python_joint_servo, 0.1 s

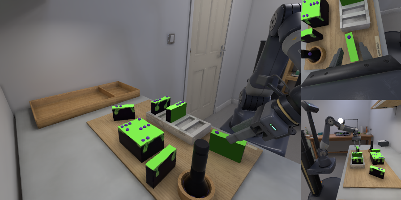R joints -24 28 79 -38 90 115, 491 41 92, 5 -66 -75, -100 -8 0, 49. Torso joints 375. Base. Camera 906 122 354, -65 -65 -40, -70 71 -2
arm.servo_j([-0.420, 0.491, 1.370, -0.671, 1.566, 2.014])
arm.gripper.move(0.049)
torso.move(0.375)
base.move(0.000, 0.000, 0.000)

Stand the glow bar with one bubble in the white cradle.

arm.servo_j([-0.399, 0.510, 1.424, -0.680, 1.497, 2.044])
arm.gripper.move(0.033)
